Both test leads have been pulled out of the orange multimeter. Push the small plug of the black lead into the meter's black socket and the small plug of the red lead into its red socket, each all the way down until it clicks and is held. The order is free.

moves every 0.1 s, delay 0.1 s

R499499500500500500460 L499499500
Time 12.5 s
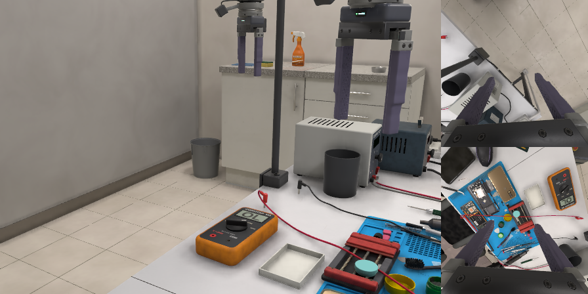C515 R546529387500600500459500591080e521466387 L519529541500600500459500591080e496466531

R497499508501495500460
R494499520502488500460
R489498535504479500500
R485498548506471500460
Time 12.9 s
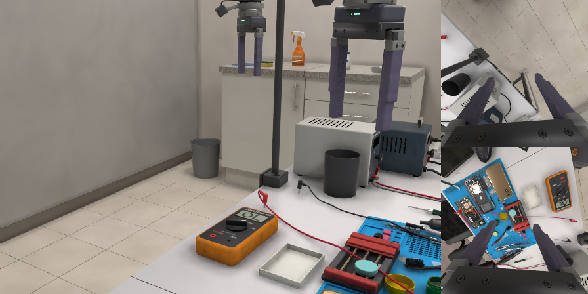C515 R545529392500600502450498587069e520466389 L519529541500600500459500591080e496466531

R482498555508466499460
R482497558508465499468
R482497558508465499500
R483497559508464498500
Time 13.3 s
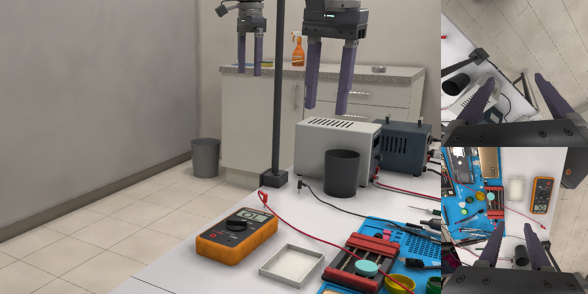C515 R539528410498600510421493560038e515466402 L519529541500600500460500591080e496466530

R483496557508465498500
R482496557509465497500
R482495556509465497500
R482495557510465497500
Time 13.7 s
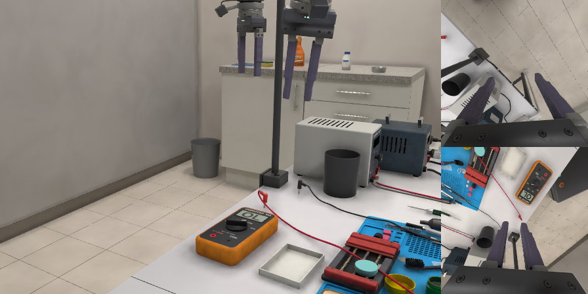C515 R531527436493598520401491509024e511466417 L519529541500600500459500591080e496466530

R483495555509466497500
R485495551509469496500
R488495540507476497500
R491496527506484498500
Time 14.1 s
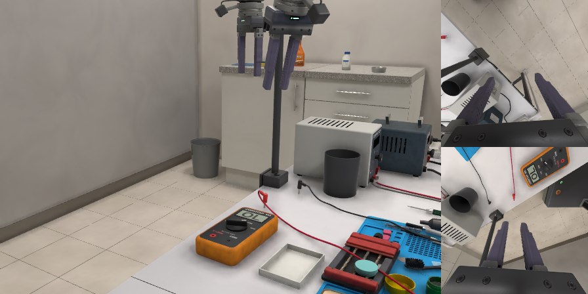C515 R525526458487596527407498464024e509466431 L519529541500600500459500591080e496466530

R495497515503491499500
R497498506502496499500
hold
hold
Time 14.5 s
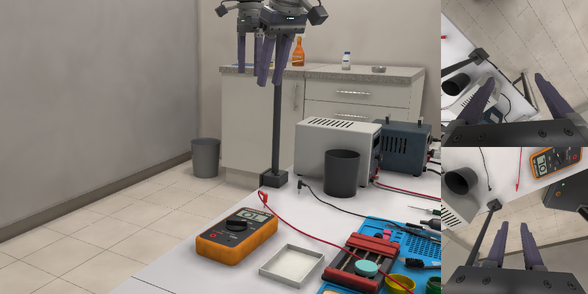C515 R523525463485595529412500453024e509466436 L519529541500600500459500591080e496466531

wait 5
R499499499
R499502499e501503500 L499502500e500503500
R499507499e501509500 L499507500e500509500
R499514500e501516500 L499514500e500516500
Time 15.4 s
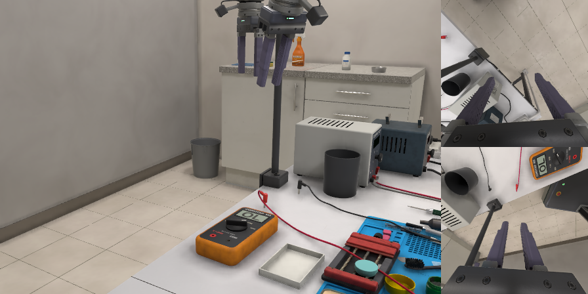C515 R523525463485595529412501453024e509466436 L519529541500600500459500591080e496466531

R500520500e501520501 L500520500e500520500
R500526500e500524502 L500526500e500524500
R500530500e499525503 L500530500e500525500
R499530500e499524503 L499530500e500524500
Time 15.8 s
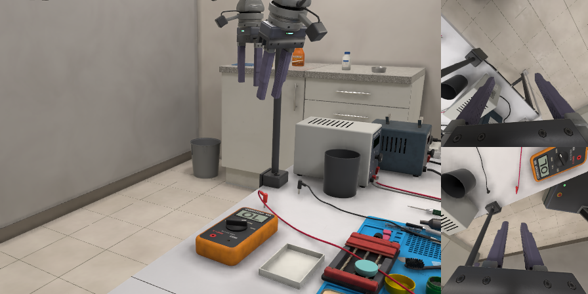C515 R523533463485595529412501453024e509473436 L519536541500600500459500591080e496473531

R499529500e499524502 L499530500e499524500
R499528500e500524500 L499529499e499524500
R499527500e500524500 L499529499e500524500
R499529499e500524500 L499530499e500524500
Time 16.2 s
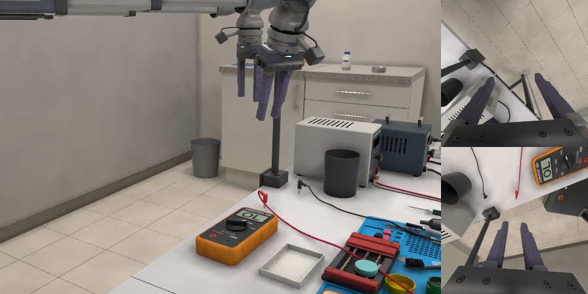C515 R523542463486595528412501453024e508484437 L519545541500600500459500591080e496484531

R499528499e500524500 L500529500e500524500
R499529500e500524501 L500530500e500524500
R500528500e501524500 L499529500e500524500
R500528500e501524500 L499529500e499524500
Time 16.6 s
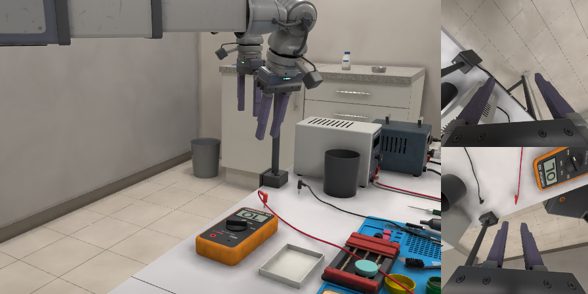C515 R523553463486595528412501453024e508494436 L519556541500600500459500591080e496494531

R500528499e501524500 L499530500e500524500
R499528500e500524500 L500529500e500524500
R499528500e500524501 L499529500e500524500
R499526500e501524500 L499527500e500524500
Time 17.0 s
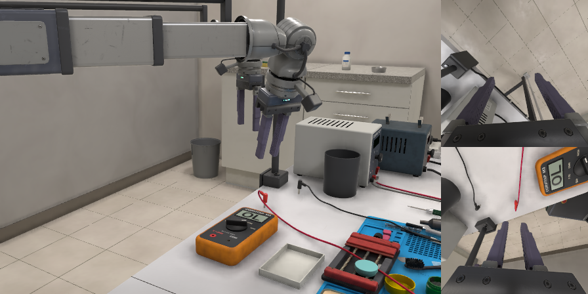C515 R523563463486595528412501453024e508504436 L519566541500600500459500591080e496504531

R499522500e502524497 L499523499e500524500
R499515499e502518498 L500516499e500518500
R500507499e501508499 L500507499e500508500
hold
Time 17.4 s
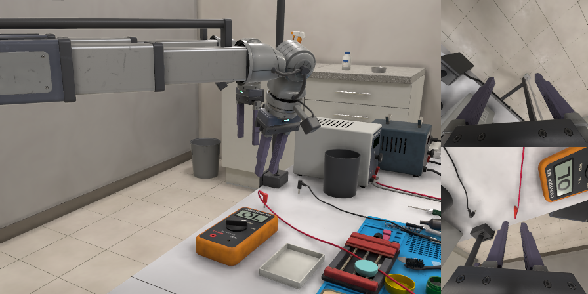C515 R523572463485595529412501453024e509513436 L519576541500600500459500591080e496513531

L499498500
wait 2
R499499499
R499499498
hold
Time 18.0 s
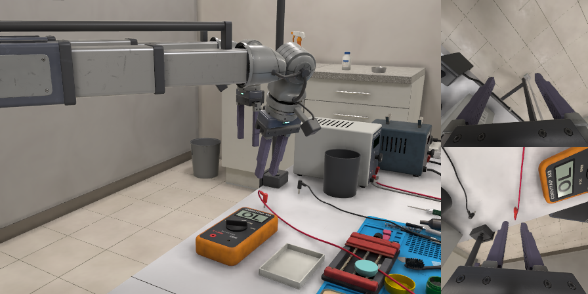C515 R523572463485595529412501453024e509513436 L519576541500600500459500591080e496513531

hold
hold
R500501499 L500501500
R500508499e501509500 L500508500e500509500
R499517500e501518500 L499517500e500518500
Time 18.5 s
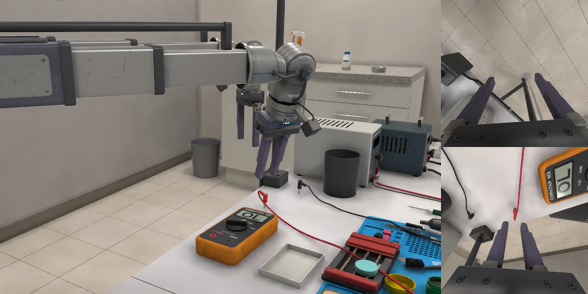C515 R523573462485595529412501453024e509513435 L519576541500600500459500591080e496513531

R499524500e500523501 L499524500e499523500
R499526500e500525501 L499526500e500525500
R500523500e501524500 L500523499e500524500
R500516500e501517500 L500516499e500517500
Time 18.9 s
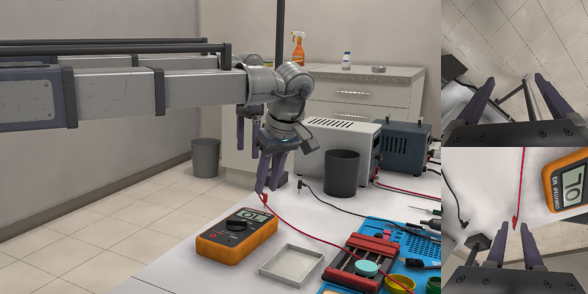C515 R523582462485595529412501453024e509522435 L519586541500600500459500591080e496522531

hold
L499500500
hold
hold
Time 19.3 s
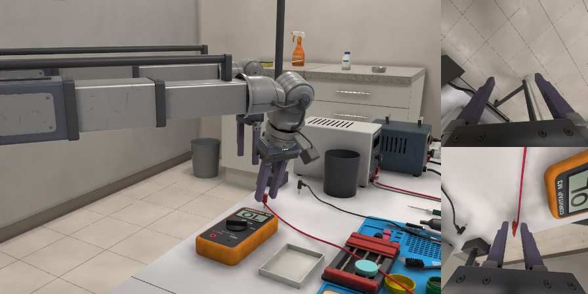C515 R523585462485595529412501453024e509526435 L519589541500600500459500591080e496526531

hold
R499499500500500500476
hold
hold
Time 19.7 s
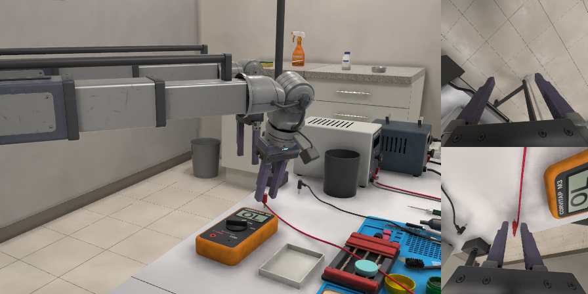C515 R523585462485595529412501453024e509526435 L519589541500600500459500591080e496526531

hold
hold
hold
hold
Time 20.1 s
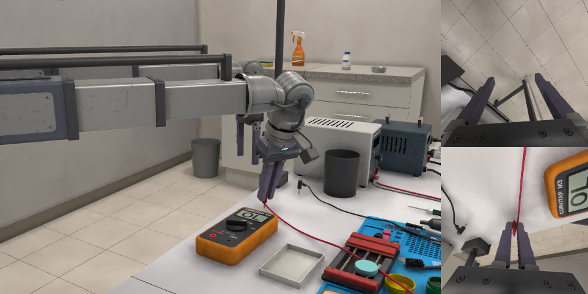C515 R523585462485595529412501453009e509526435 L519589541500600500459500591080e496526531

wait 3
L500498500
R499494500e501496500 L500495500e500496500
R499488500e501489500 L500488500e500489500
R500480499e501481500 L499479500e500481500
R500473499e502477499 L499473500e499477500
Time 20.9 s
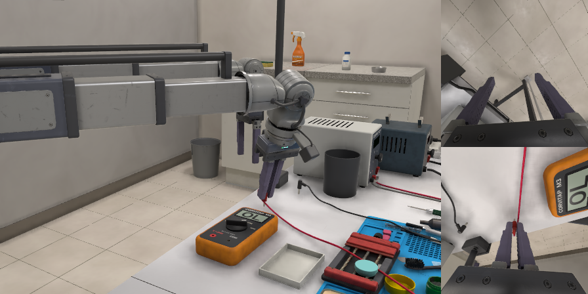C515 R523584462485595529412500453008e509524435 L519587541500600500459500591080e496524531

R500468500e502476497 L499468500e499476500
R499468500e502475497 L499468499e500475500
R499469500e501476498 L499468499e500476500
R499469500e501476499 L500467499e500476500
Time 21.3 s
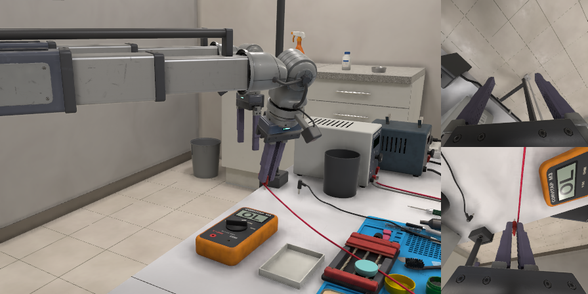C515 R523574462485594530412501453008e509515435 L519577541500600500459500591080e496515531

R499470500e501476500 L500469500e500476500
R499470500e501476500 L500468500e500476500
R499469500e501476500 L499467500e500476500
R500469500e501476499 L499468500e500476500
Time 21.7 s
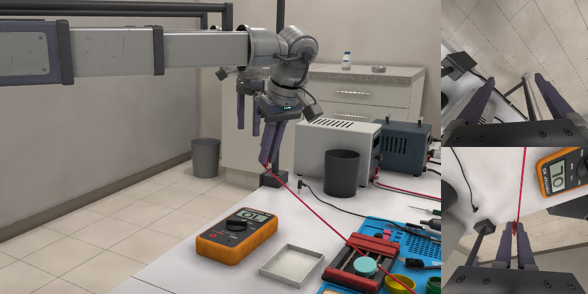C515 R523564462485594530412501453008e509505434 L519567541500600500459500591080e496505531

R500469500e501476499 L499468500e500476500
R499471500e500476501 L499470500e500476500
R499475500e499476503 L499474500e500476500
R499482500e499483503 L499481500e500483500
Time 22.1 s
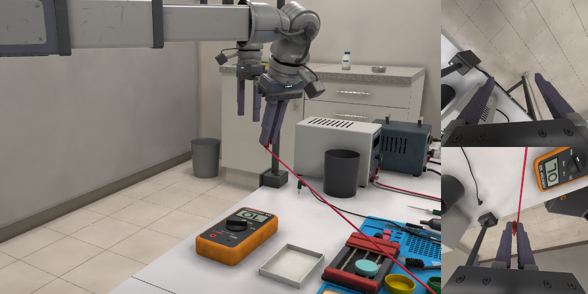C515 R523554462485594530412500453008e509495434 L519557541500600500459500591080e496495531

L500491500
hold
hold
hold
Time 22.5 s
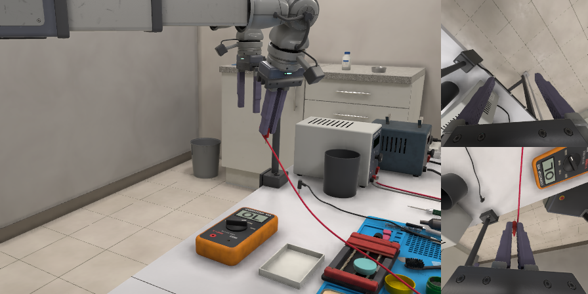C515 R523549462485595529412501453008e509490435 L519553541500600500459500591080e496490531

R499499500
hold
R499500492499502500500
R498500481498505499500
R495501468497511498500
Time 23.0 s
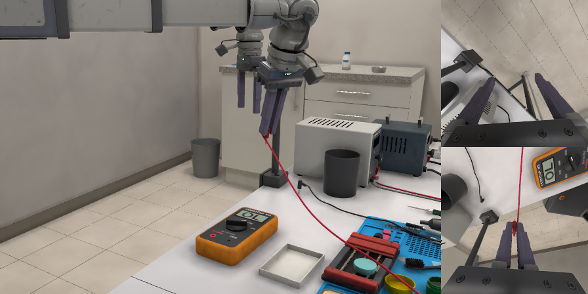C515 R523550462486595529411500454008e508490435 L519553541500600500459500591080e496490531

R491502459496517498500
R486502453495523498500
R483502452494528499500
R479502454494532500500
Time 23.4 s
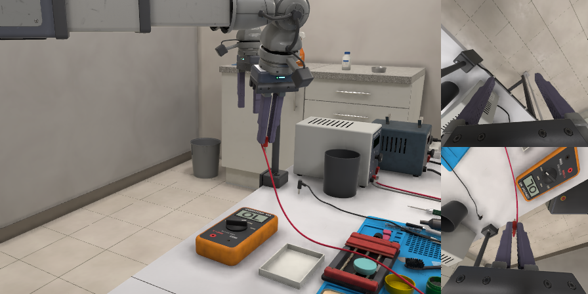C515 R520551447494596526403501474008e500490423 L519553541500600500459500591080e496490531

R475502456495536501500
R471501459496539501500
R468501462497540501500
R467500468498539501500
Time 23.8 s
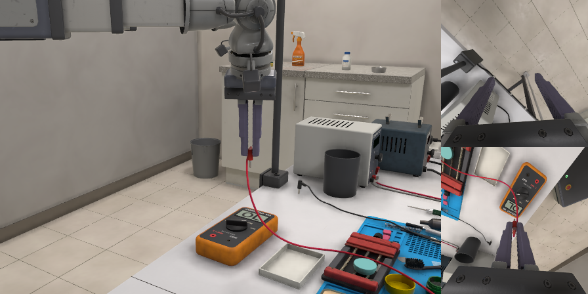C515 R511552429504598520402500522008e484490411 L519553541500600500459500591080e496490531

R468500473498536501500
R475499481499528500500
R482499487500520500500
R490499493500511500500
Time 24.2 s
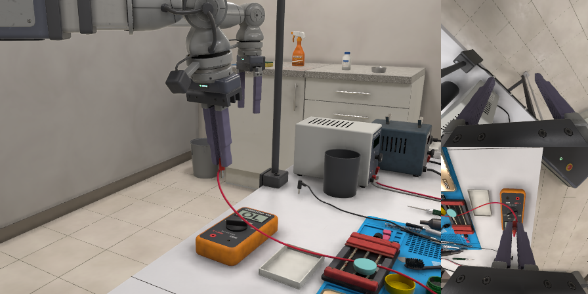C515 R499552418512598514424500565008e467490404 L519553541500600500459500591080e496490531

hold
R499499500
hold
hold
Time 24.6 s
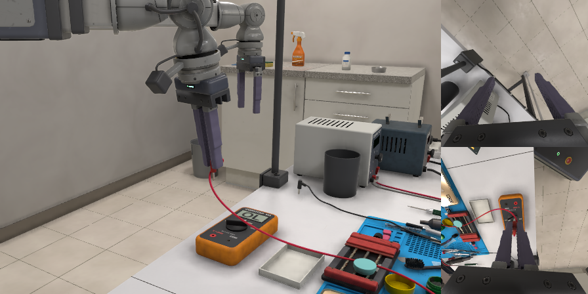C515 R497552416513598513430500572008e464490403 L519553541500600500459500591080e496490531

hold
hold
hold
R499499501
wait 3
R500499500499490501500
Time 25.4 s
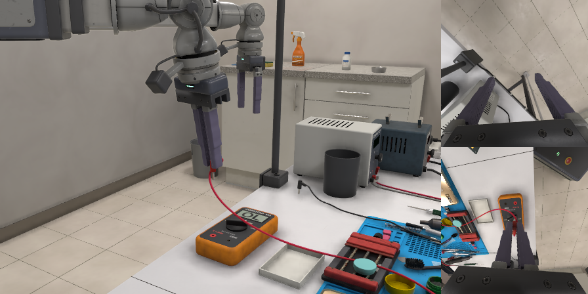C515 R496552416513598513430500572008e464490404 L519553541500600500459500591080e496490531

R500500500498479501500
R500500500498466501500
R499500500499457501500
R499499500500452501500
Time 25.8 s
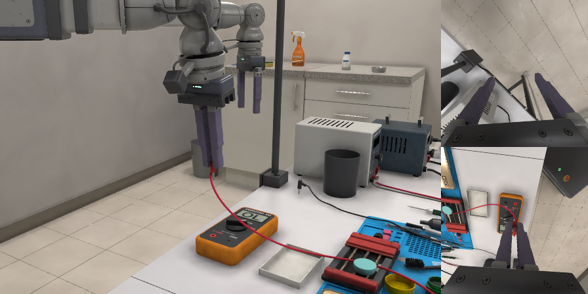C515 R496552416507599514411500545008e466490403 L519553541500600500459500591080e496490531

R500499500501452501500
R500498500501455501500
R499498501502460500500
R499498501503470500500
